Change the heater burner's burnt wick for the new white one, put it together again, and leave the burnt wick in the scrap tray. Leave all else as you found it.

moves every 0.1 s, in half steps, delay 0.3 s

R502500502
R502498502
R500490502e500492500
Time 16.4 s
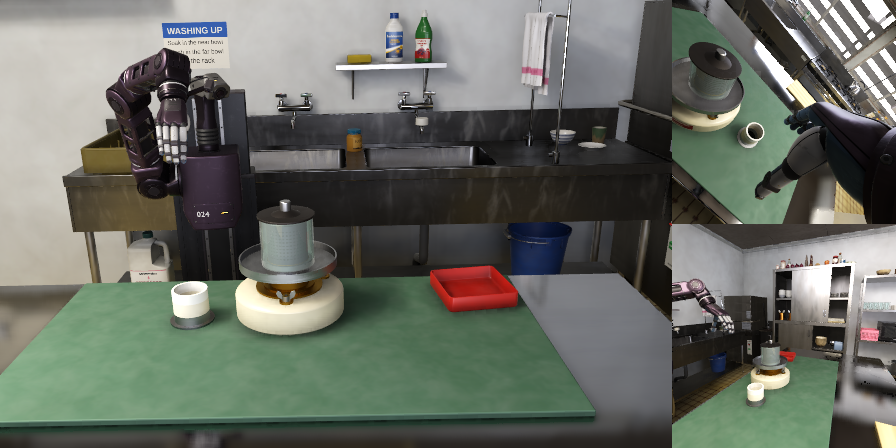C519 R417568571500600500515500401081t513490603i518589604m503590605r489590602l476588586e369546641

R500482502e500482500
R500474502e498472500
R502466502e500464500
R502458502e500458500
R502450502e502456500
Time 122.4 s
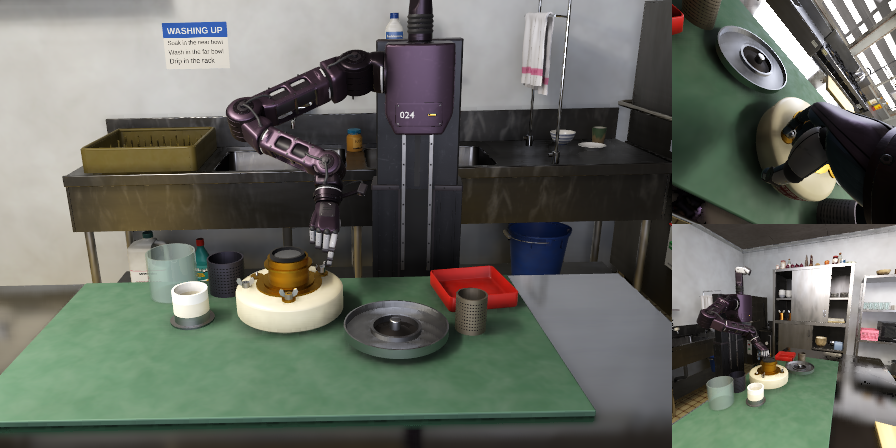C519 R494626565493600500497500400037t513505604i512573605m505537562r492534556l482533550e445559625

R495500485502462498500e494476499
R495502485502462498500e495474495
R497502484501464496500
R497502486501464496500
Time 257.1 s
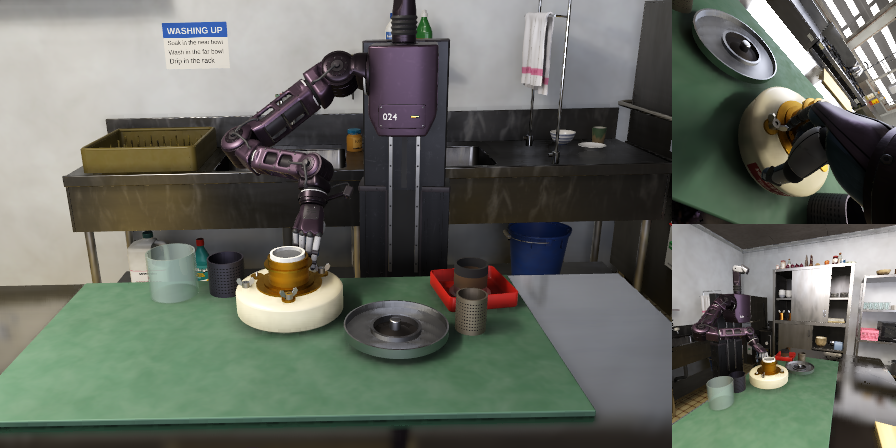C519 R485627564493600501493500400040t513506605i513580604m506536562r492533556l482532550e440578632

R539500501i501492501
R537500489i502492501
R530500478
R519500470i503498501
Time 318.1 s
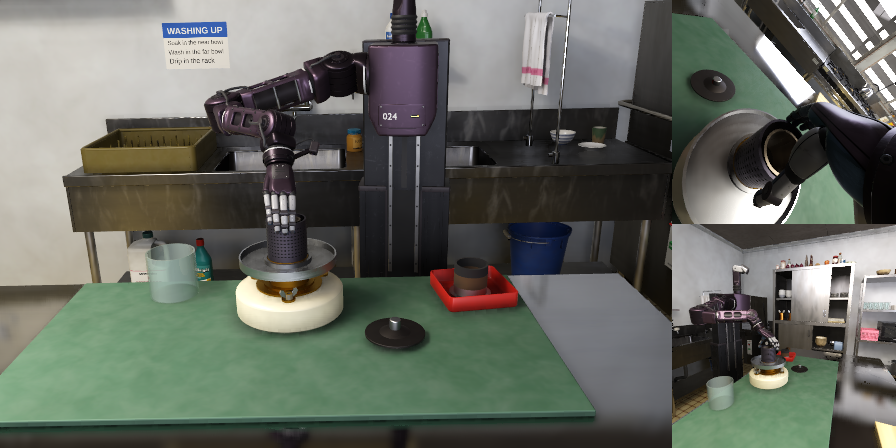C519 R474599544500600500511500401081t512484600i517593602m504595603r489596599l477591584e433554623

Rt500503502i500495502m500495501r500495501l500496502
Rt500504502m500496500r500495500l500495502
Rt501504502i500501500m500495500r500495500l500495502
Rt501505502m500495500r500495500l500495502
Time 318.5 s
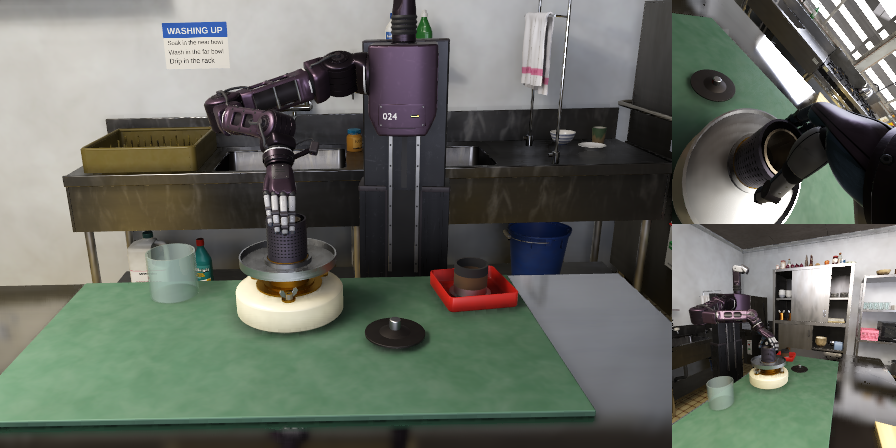C519 R474599544500600500511500401081t512486601i517590604m504589605r490589602l477584588e433554623

Rm500495500r500495500l499495501
Rt500506501m499500500r500495500l499495500
Rt500502501i500498501m500499500r500499500l499506498
Rt500511502i500493502m500496500r500499500l500510496
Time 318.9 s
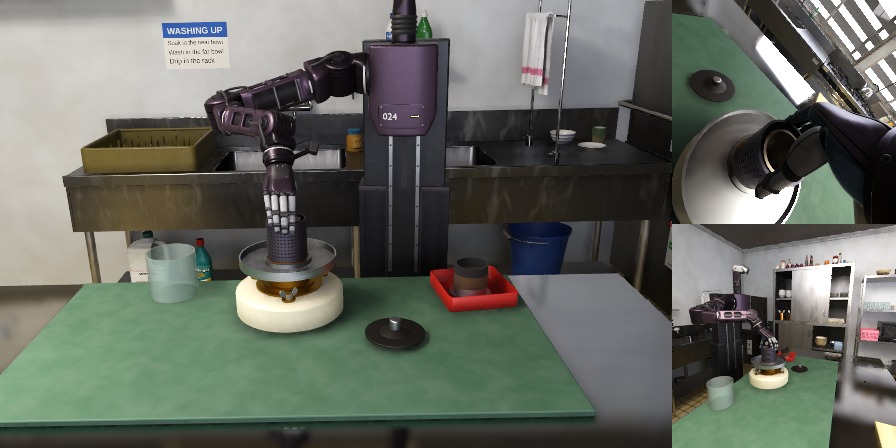C519 R474599544500600500511500401081t513490604i517589604m504585605r490583602l478575592e433554623

Rt499519503i500488503m500492500r500498500l500509497
Rt500522503i500488503m500491501r500496501
Rt499524503i500487503m500487500r500495501l500498501
Rl500499501
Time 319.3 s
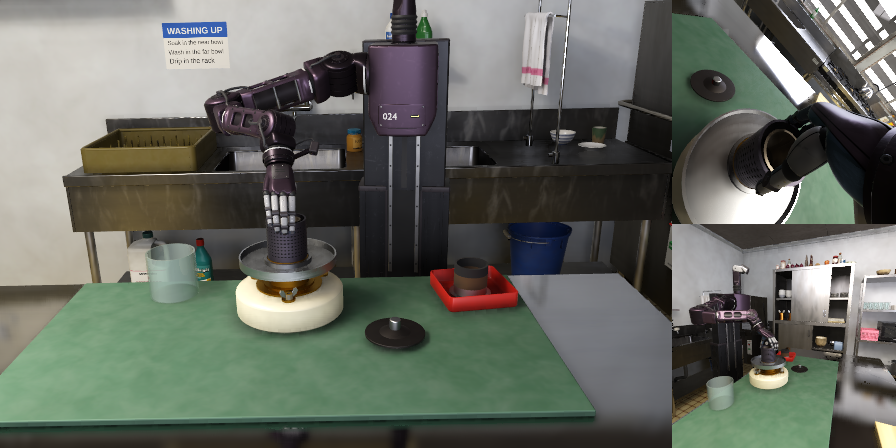C519 R474599544500600500511500401080t513493604i518587605m503585605r489582602l477580590e433554623

Ri499486503
Rr501496500l500499501
Ri499487502m501488500l500498501
hold
R502496502
R502490502
R503484504t498524502i500491502l500501500
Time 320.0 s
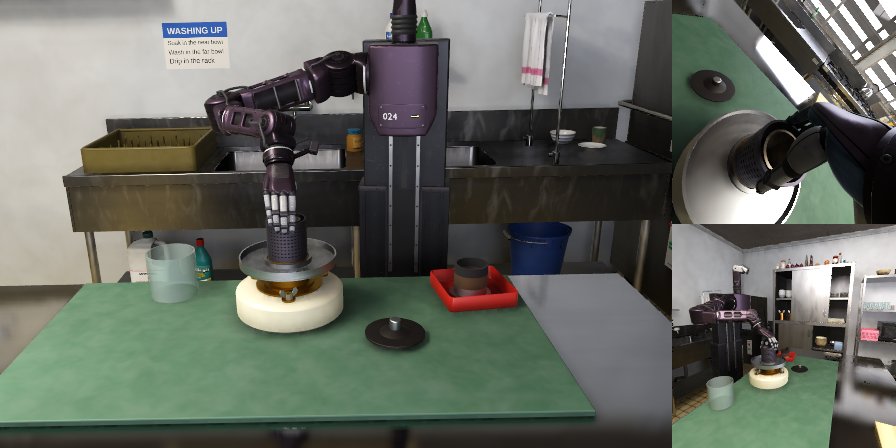C519 R474599544500600500511500401079t513494605i517585605m503584605r490581602l477578590e433554623

R501484506
R500490510
R500494512
R500496510
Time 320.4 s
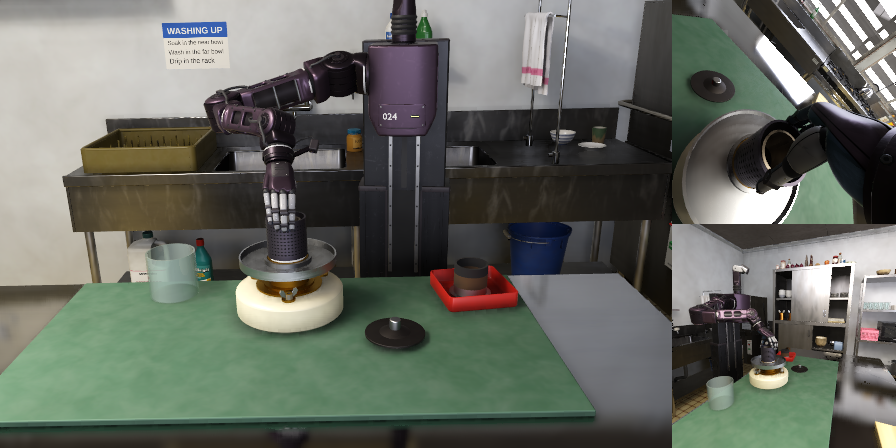C519 R474597545500600500510500401078t513494605i518584605m503584605r490581602l477577591e432554623

hold
Ri499489502m501487500r500494501
hold
hold
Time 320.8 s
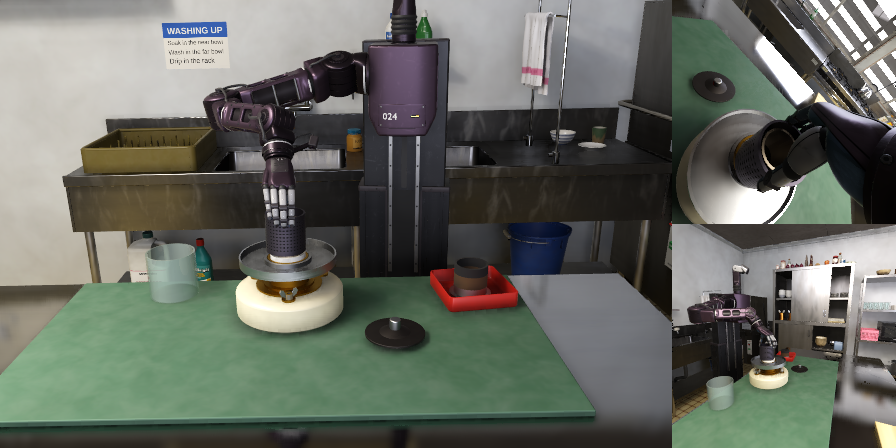C519 R473596546500600500510500401077t512495605i518585605m503584605r490582602l477577591e432553625

hold
R505498495
R508498488
R509496484
R509498484
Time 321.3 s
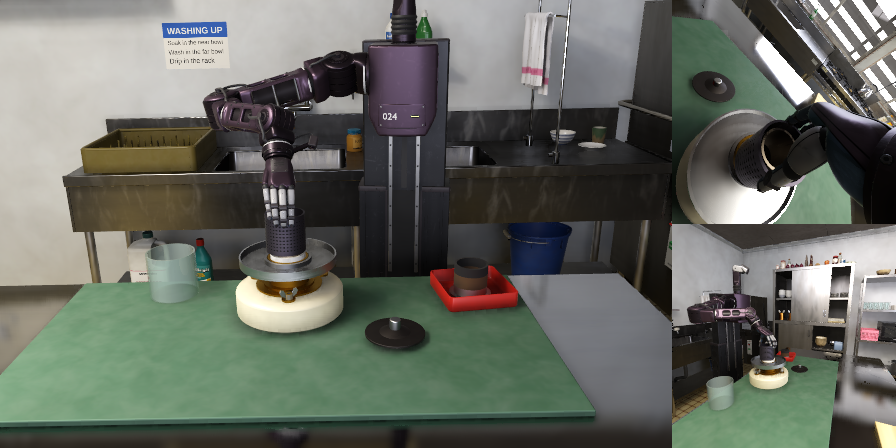C519 R473596546500600500510500401077t512495605i518584606m503584605r489581602l477577591e432553625

R508498486t500523503i499491502r500496500
R504498491
hold
R502498500
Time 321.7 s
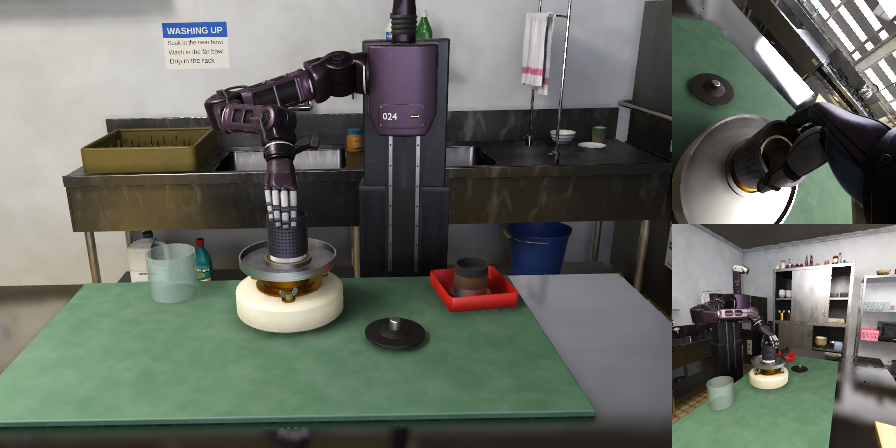C519 R475596543500600500511500401077t512495605i518584606m504584605r489581602l477577591e433554622

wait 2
R504498499
hold
R504498499
R502498502
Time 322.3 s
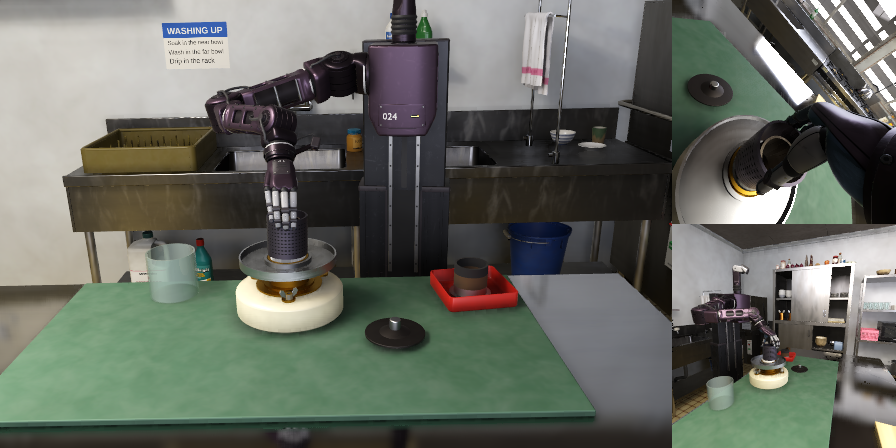C519 R475596542500600500510500401079t513493604i518584606m503584605r489581602l477577591e434554621

R502498508e495490505
R499498515
R499500515i498491502r501495501
R500504510
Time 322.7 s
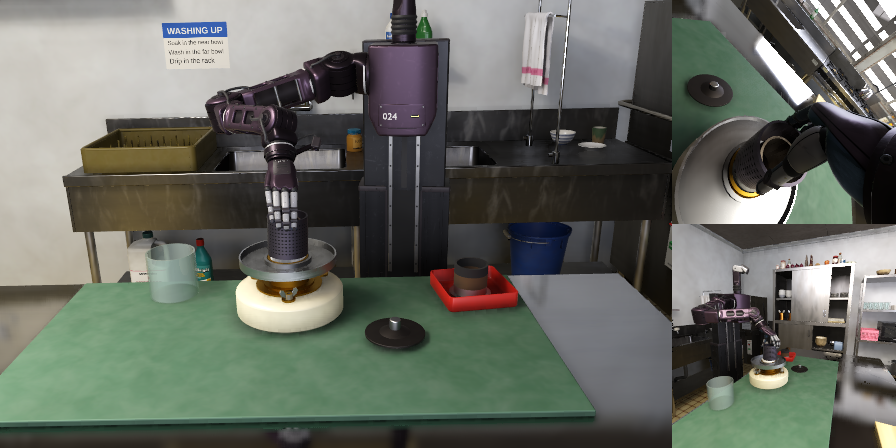C519 R475596542500600500510500401079t513493604i518584606m503584605r489581602l477577591e434554621

R501510506
R503514504t499524503r501496500
R502510502
hold
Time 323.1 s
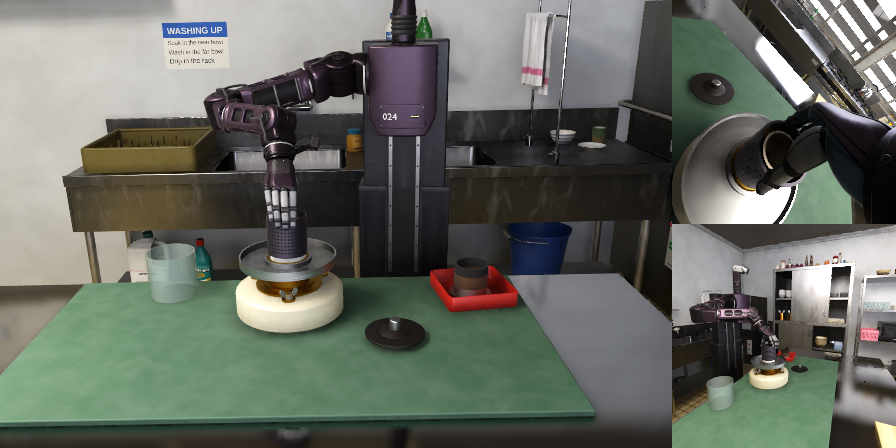C519 R474596544500600500510500401079t513493604i517585605m503584605r489581603l477577591e433553622

hold
Rt499518503i499493502m501491501r500497500
Rt500506501i500498500m500497500r500499500
Rt500499500i500501500m500501500r500501500
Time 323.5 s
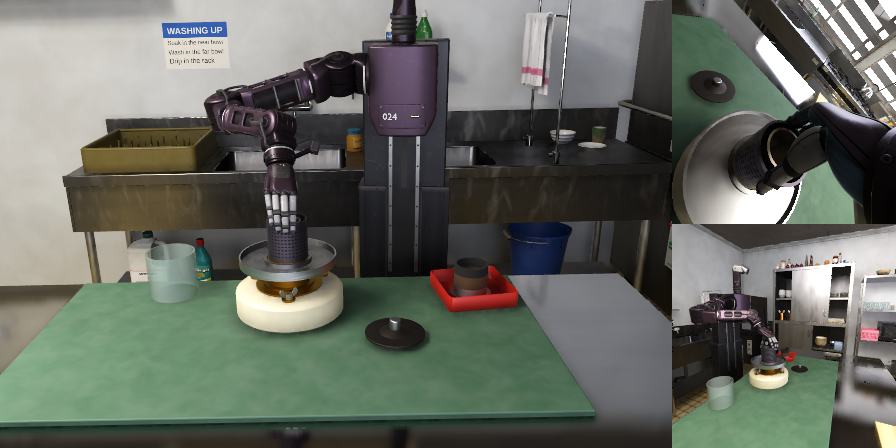C519 R474598544500600500510500401079t513493604i517585605m503584605r490581602l477577591e433554623

Rt500497499i500502499m500503499r500503500l500503499
Rt500496499i500504498m500506500r500504500l500505498
Rt498488493i500513492m500514494r500515496l500517490
Rt499488493i500510493m500512495r500514495
Rt500493496i501510493r500512495l500511493
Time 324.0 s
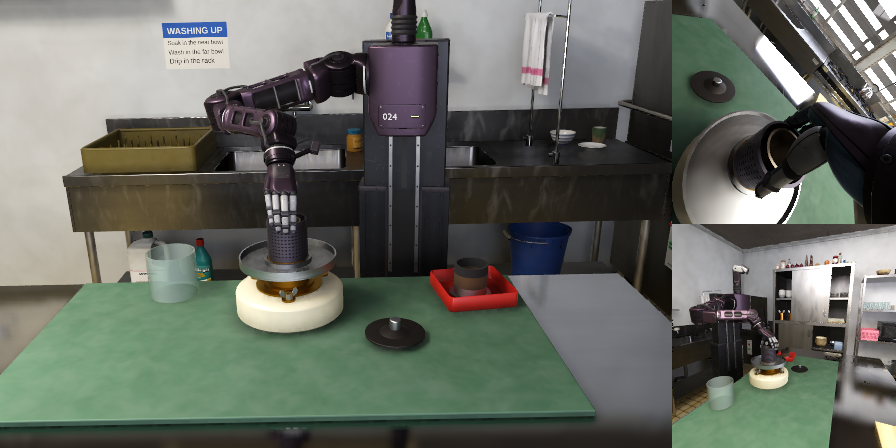C519 R474598544500600500510500401081t513490603i517588605m503586605r489583602l477578590e433554623

Ri501503498
Rl499503497
Ri500499502
Rt500501499i500499501
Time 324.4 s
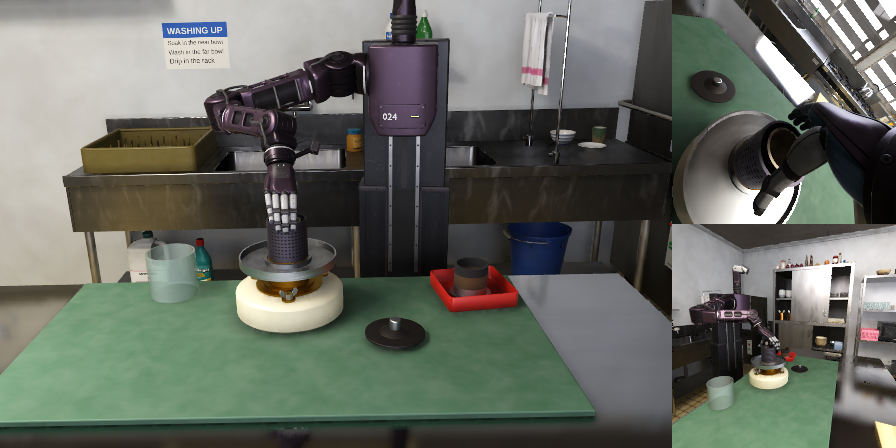C519 R474598544500600500511500401081t512479598i518599598m503598600r489598598l478593582e433554623

Rl499503498
hold
hold
R500478502l500501499
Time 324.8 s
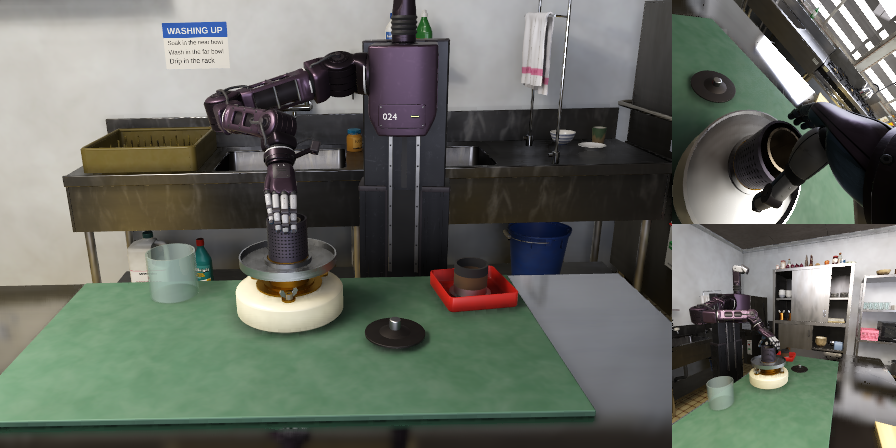C519 R474598544500600500510500401081t512480598i518598599m503599600r489599597l477594582e433554623

R493458505t500496498i500506495m500506495r500507495l499505495
R468454512500504500500t500489493i500512491m500511491r500511492l498509491
R441464522502508500500t500489492m500511492r500510492
R422490527502512500500m500507495r500507495
